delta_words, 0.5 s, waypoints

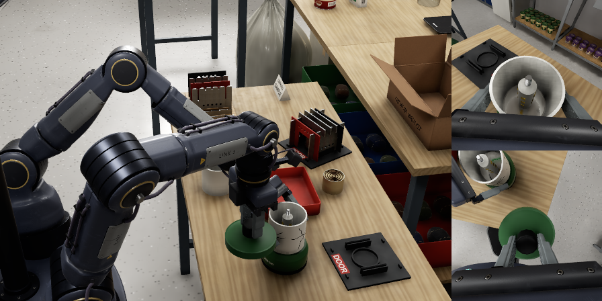R 59 847 955, 0 100 0, 48 0 -88, 34. L 154 979 1089, 60 60 -53, -66 0 -75, 102. Base. Camera 1920, 0 57 82, 100 -1 0

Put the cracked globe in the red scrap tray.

R left 6 near 10 cw 1 close 34 L right 5 up 14 near 3 tipaway 9 tipleft 11 B500500500
